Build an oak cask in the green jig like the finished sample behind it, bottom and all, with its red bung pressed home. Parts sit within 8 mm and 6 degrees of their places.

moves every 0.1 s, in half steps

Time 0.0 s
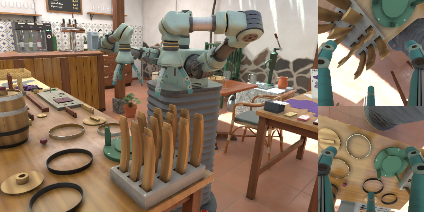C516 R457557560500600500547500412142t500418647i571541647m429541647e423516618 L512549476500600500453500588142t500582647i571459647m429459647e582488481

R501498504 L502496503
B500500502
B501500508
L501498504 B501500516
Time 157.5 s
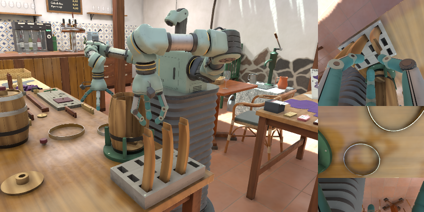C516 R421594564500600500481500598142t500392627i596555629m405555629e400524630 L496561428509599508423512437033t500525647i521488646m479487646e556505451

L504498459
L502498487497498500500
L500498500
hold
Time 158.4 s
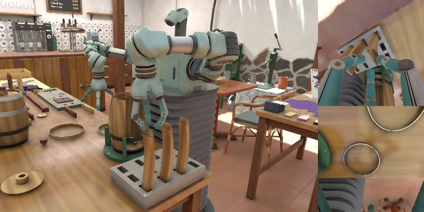C516 R421594564500600500481500598142t500392627i596555629m405555629e400523630 L496564422508599507425511435027t500521647i519489647m481489646e554506451

L500536503t500495500i496502500m504503500
L500524503t500495500i496503500m504502500
Lt500495500i496503500m504502500
Lt500495500i496503500m504502500
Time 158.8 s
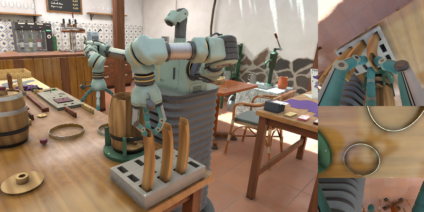C516 R421594564500600500481500598142t500392627i596555629m405555629e400524630 L495568423509599508425512435016t500515647i514492647m486491646e554509450

Lt500495500i496502500m504502500
Lt500500499i495502500m504503500
Lt500500499i498501500m504503500
Li500500499m504503500
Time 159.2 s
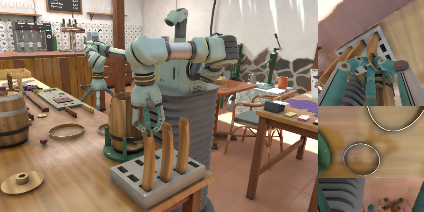C516 R421594564500600500481500598142t500392627i596555629m405555629e400523630 L495568423509599508425512435011t500515647i511493647m490494647e554509450

Lt500490496i491506495m508505495
Lt500482492i481511488m517510488
Lt500476487i476515482m522514482
Lm521514483
Lm520514483
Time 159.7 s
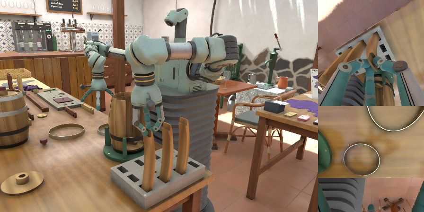C516 R421594564500600500481500598142t500392627i596555629m405555629e400523630 L495568423509599508425512435004t500514647i505494645m494494645e554509450

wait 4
L503490502
L503482502
L502470504
L500458503
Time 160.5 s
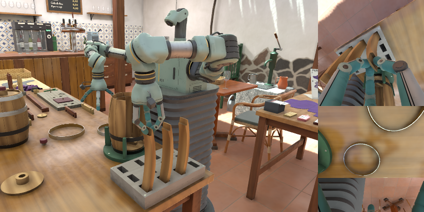C516 R421594564500600500481500598142t500392627i596555629m405555629e400523630 L496566422509599508425512435004t500514647i505494644m495494644e554508450

L500430503
L501398506
L497370515500510500500
L491360533500526500500
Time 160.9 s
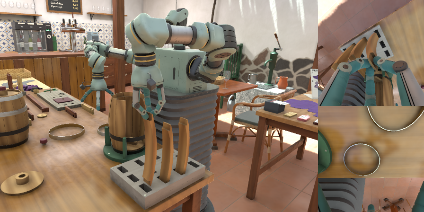C516 R421594564500600500481500598142t500392627i596555629m405555629e400523630 L495552423509599508424512436004t500514647i505494644m495494644e552500454

L483388562500554500500
L477428589498578499500
L471466604498594499500
L469486610500600500500
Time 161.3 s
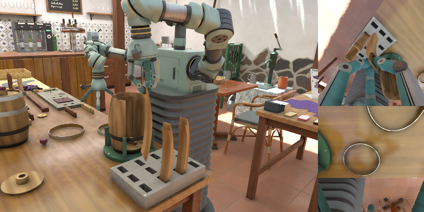C516 R421594564500600500481500598142t500392627i596555629m405555629e400523630 L492537435511599503405512470004t500514647i505494644m495495644e550489460

L469494610502600501500
L471498611503600500500
L471498611500600500500
L469498613500600500500
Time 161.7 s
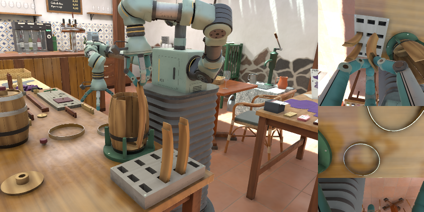C516 R421594564501600500481500598142t500392627i596555629m405555629e400524630 L486537454511599496405512528004t500514647i505494644m495495644e550485462

L469498613502600501500
L471498611503600500500
L472498610502602501500
L471498607502600501500
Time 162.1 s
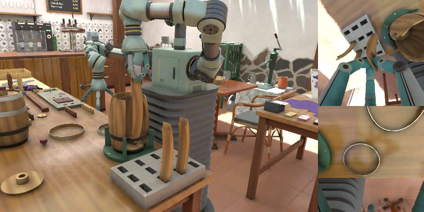C516 R421594564501600500481500598142t500392627i596555629m405555629e400523630 L480537472507599491438512577004t500514647i505494644m495495644e545483465

L477496596502588501500
L481496579502572501500
L489496551502544501500
L496498524500522500500
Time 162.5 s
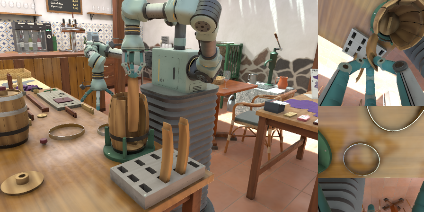C516 R421594564501600500481500598142t500392627i596555629m405555629e400523630 L476537487502599489478511597004t500514647i505494644m495495644e540481468

hold
hold
hold
hold
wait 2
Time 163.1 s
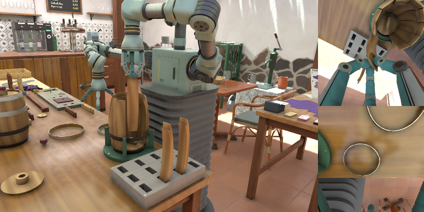C516 R421594564501600500481500598142t500392627i596555629m405555629e400524630 L476537487502599489481511598004t500514647i505494644m495495644e540481468

L504498501
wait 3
L495506507
L488518511
L488540511
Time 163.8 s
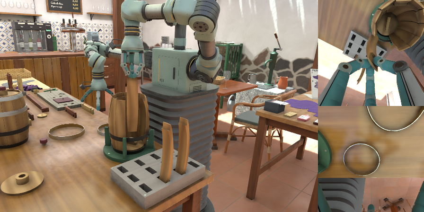C516 R421594564500600500481500598142t500392627i596555629m405555629e400524630 L475538488502599489481511598004t500514647i505494644m495495644e539481468

L491558509
L498574506e479536481
L501580506
L503578507
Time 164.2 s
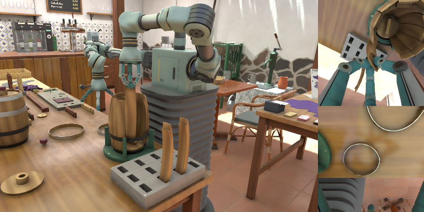C516 R421594564501600500481500598142t500392627i596555629m405555629e400524630 L473550489502599489481512598004t500514647i505494644m495495644e535487465

L501570508
L500560507
L501550506
L502540504
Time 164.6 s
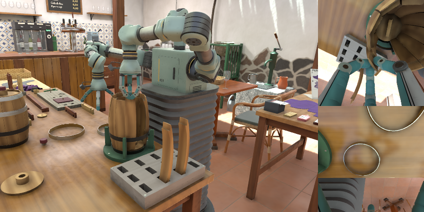C516 R421594564501600500481500598142t500392627i596555629m405555629e400524630 L473561490502599489481512598004t500514647i505494644m495495644e532493462

L502534504
L503522502
L503510502
hold
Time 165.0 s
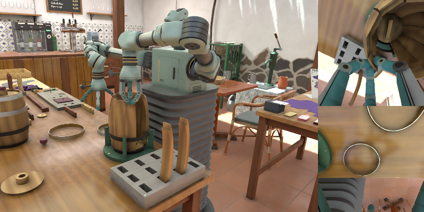C516 R421594564501600500481500598142t500392627i596555629m405555629e400524630 L473566490502599489481512598004t500514647i505494644m495495644e531496461

hold
Lt500477487i481514484m519513484
Lt500485491i488509490m511509490
Lt500499497i503501499m497500499
Lt500509499i515494502m486494502
Lt500511500i516493503m485493503
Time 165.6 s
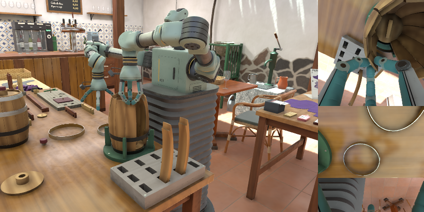C516 R421594564501600500481500598142t500392627i596555629m405555629e400524630 L473566491502599489481511598016t500518646i512492645m488492645e531496461

Lt500510501
L502498501498500499500t500504500
hold
L503494500498498499500t500499500
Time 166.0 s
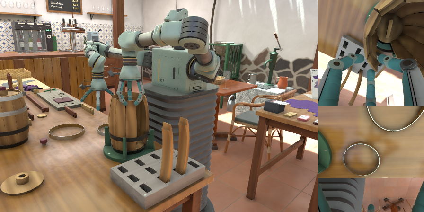C516 R421594564501600500481500598142t500392627i596555629m405555629e400524630 L473566491503599488481512597033t500525646i521487647m479488646e531495461

L512468494499490502500
L523440484499478502500
L547436465499450502500
L570448446500424500500
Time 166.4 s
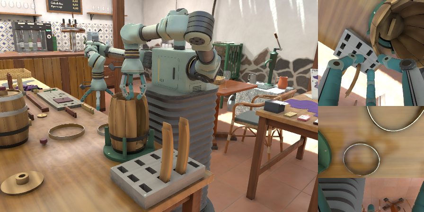C516 R421594564501600500481500598142t500392627i596555629m405555629e400524630 L477558487504599488464513592033t500524646i521487647m479488646e535492462

L588464434502406501500
L592472428502400501500
L594476429500398500500
L592482428501398498500
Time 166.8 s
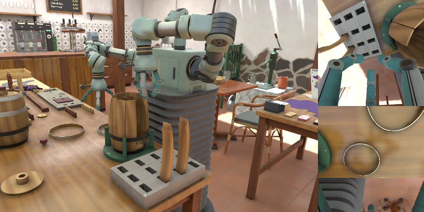C516 R421594564501600500481500598142t500392627i596555629m405555629e400524630 L493553475509599493418511557033t500524646i521487647m479488646e552492457

L593492431500398500500
L591504430500398500500
L590516431498398499500
L590526431498398499500
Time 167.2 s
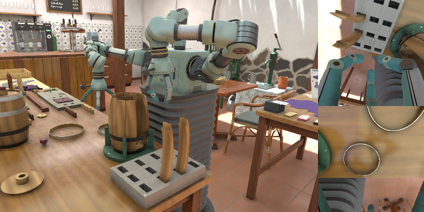C516 R421594564501600500481500598142t500392627i596555629m405555629e400524630 L506554464511599499401511507033t500524646i521487647m479488646e570498455

L590530431498398499500
L589532433500400500500
L580528441500412500500
L565522453500428500500
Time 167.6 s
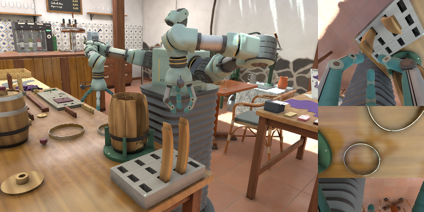C516 R421594564501600500481500598142t500392627i596555629m405555629e400524630 L521559453509599506414511451033t500524646i521487647m479488646e586508454

L542512471498456499500e531518505
L521504488498478499500
hold
hold
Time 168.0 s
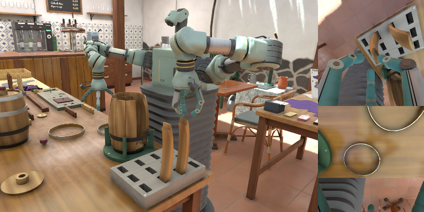C516 R421594564500600500481500598142t500392627i596555629m405555629e400524630 L526561449508599507425511434033t500524646i521487647m479488646e591511454

hold
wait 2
L500496503
L499496504
hold
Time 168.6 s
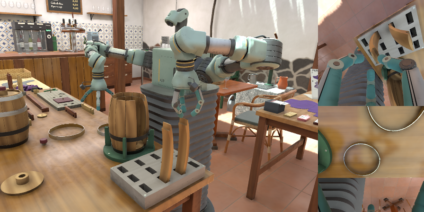C516 R421594564500600500481500598142t500392627i596555629m405555629e400524630 L526561449509599507425511435033t500524646i521487647m479488646e591510454

hold
hold
hold
L500512503t500495500i496503500m504503500
L499526502
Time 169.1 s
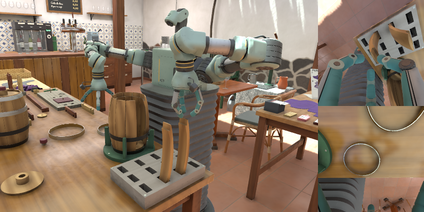C516 R421594564500600500481500598142t500392627i596555629m405555629e400524630 L526562449509599507425511435031t500523646i521488647m480488647e591511454

L499536502502502501500t500495500i496503500m504503500
L500534500t500495500i496502500m504502500
L502522501t500495500i496502500m504502500
L500510503500500500500t500495500i495502500m504502500
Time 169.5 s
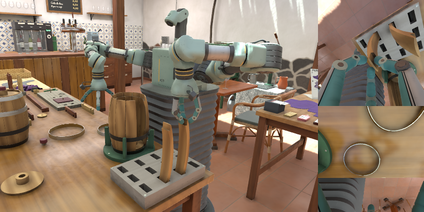C516 R421594564500600500481500598142t500392627i596555629m405555629e400524630 L526568449508599508425512435019t500516646i516491647m485491647e591514454

Lt500495500i495503500m504503500
L500498503t500501500i495503500m504503500
Lt500501500i495503500m505503500
Li497502500m505503500
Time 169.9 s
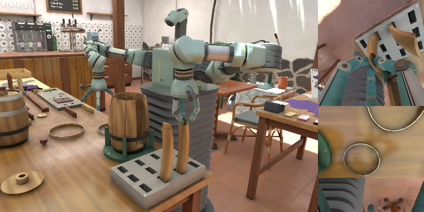C516 R421594564500600500481500598142t500392627i596555629m405555629e400524630 L526568449508599508425512435010t500516647i510494647m490494647e591514453

Lt500493498i495503497m505503497
Lt500484492i486508490m513508490
Lt500478487i479513483m520513483
Lt500477486i480515484m519514484
Lt500478487i480514483m520514483
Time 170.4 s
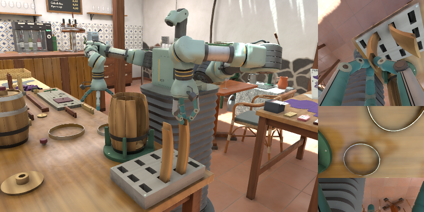C516 R421594564500600500481500598142t500392627i596555629m405555629e400524630 L526568449508599508425511435004t500514647i505494644m494494644e591514453

hold
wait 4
L500490503
L500482503
L500472503
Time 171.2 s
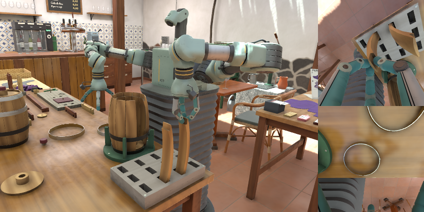C516 R421594564500600500481500598142t500392627i596555629m405555629e400524630 L526567449508599508425511435004t500514647i505494644m494494644e591514454

L502462504
L502434504
L499406504
L496374509500504500500
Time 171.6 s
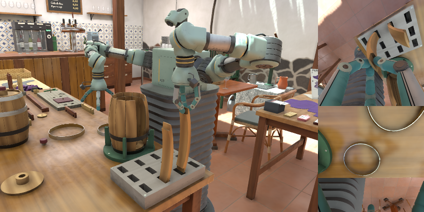C516 R421594564500600500481500598142t500392627i596555629m405555629e400524630 L526558449508599508425511435004t500514647i505494644m494494644e590509455

L487362522501512498500
L463384557500532500500
L438420591500552500500
L420458617498566499500e414440511
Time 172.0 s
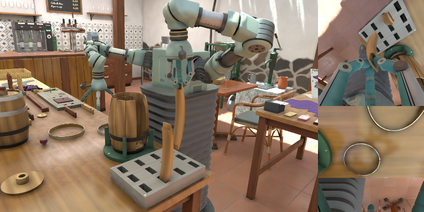C516 R422594564500600500481500598142t500392627i596555629m405555629e400524630 L519538459510599506413511452004t500514647i505494644m495495644e583496458

L412482629498574499500e401450509
L410494632500576500500e390456511
L408500634502576501500e382462512
L410500632502576501500
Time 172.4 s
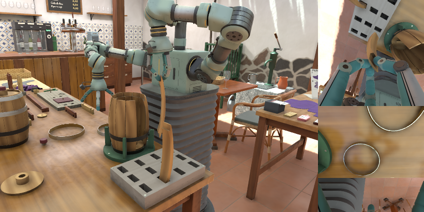C516 R421594564501600500481500598142t500392627i596555629m405555629e400524630 L505536478512599501401512489004t500514647i505494644m495495644e566488460

L413498627502574501500
L429498609502562501500
L446500584502548501500
L467500550503528502500
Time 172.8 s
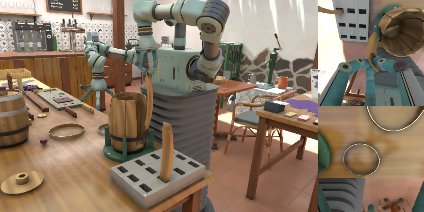C516 R421594564501600500481500598142t500392627i596555629m405555629e400524630 L492536497512599496404512526004t500514647i505494644m495495644e547482465

hold
L498498506502504501500
hold
hold
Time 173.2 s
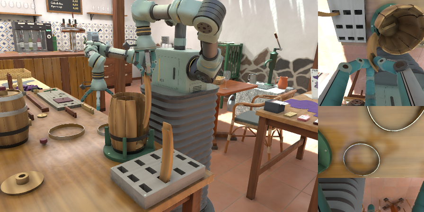C516 R421594564500600500481500598142t500392627i596555629m405555629e400524630 L490537499511599497406511532004t500514647i505494644m495495644e543482466

hold
hold
hold
L504498498
hold
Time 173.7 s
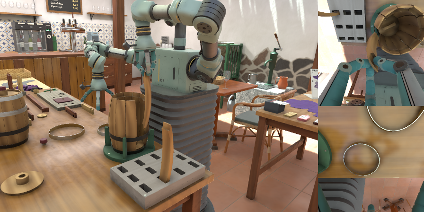C516 R421594564501600500481500598142t500392627i596555629m405555629e400524630 L489537499511599497406512532004t500514647i505494644m495495644e544482466

hold
hold
hold
Rt500505504i495498503m504497503 L501508513
Rt500512511i488494509m511493509 L498520520
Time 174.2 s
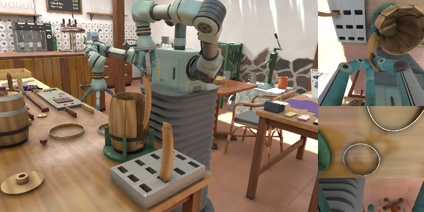C516 R421594564501600500481500598142t500392627i595554629m405555629e400524630 L490537499511599497406511532004t500514647i505494644m495495644e543482466

Rt500512510i488494508m511493508 L498540520
Rt500513510i489494508m510494508 L498558513
Rt500513509i491495507m508496506 L500574507
Rt500512507i490494508m511494508 L499582504
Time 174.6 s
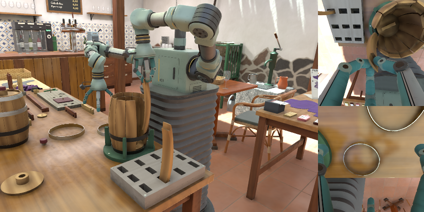C516 R421594564501600500481500598142t500409641i581547639m418547640e400524630 L489546502511599496406512532004t500514647i505494644m495495644e539487463

Rt500510505i490494507m512493507 L499580504
Rt500509503i489493505m512493505 L497572505500500500500
Ri489493502m510494502 L497560505
Rt500504501i491495501m510494501 L498550503
